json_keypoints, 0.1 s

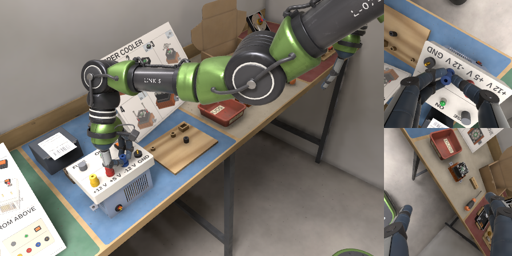R 491 -79 217, 57 14 -81, 80 -30 51, 126, tips 0 -75 146, 12 74 147, -12 74 147. L 577 577 144, 12 -19 -97, -53 82 -22, 6, tips 0 13 144, 12 -11 146, -12 -10 146. Base. Camera -30 727 703, 66 -41 -63, -57 -82 -7
{"right": {"points": [422.9, -96.3, 314.4, 432.5, -57.0, 179.9, 550.0, -100.9, 254.8], "thumb": [0.0, -74.9, 145.6], "index": [11.5, 73.7, 146.7], "middle": [-11.5, 73.7, 146.7]}, "left": {"points": [562.2, 599.8, 260.9, 569.6, 588.0, 141.0, 583.6, 566.4, 146.9], "thumb": [0.0, 13.0, 144.1], "index": [11.5, -10.8, 145.6], "middle": [-11.5, -10.1, 146.3]}, "base": [0.0, 0.0, 0.000]}

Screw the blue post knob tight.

{"right": {"points": [422.7, -96.4, 314.5, 432.3, -57.1, 180.0, 549.8, -101.1, 254.9], "index": [11.5, 73.6, 146.8], "middle": [-11.5, 73.6, 146.8]}, "left": {"points": [561.4, 599.7, 262.4, 570.7, 585.4, 143.2, 581.7, 569.3, 147.6], "thumb": [0.0, 5.0, 141.1], "index": [11.5, -5.8, 143.6], "middle": [-11.5, -4.1, 143.3]}, "base": [0.1, 0.1, 0.000]}
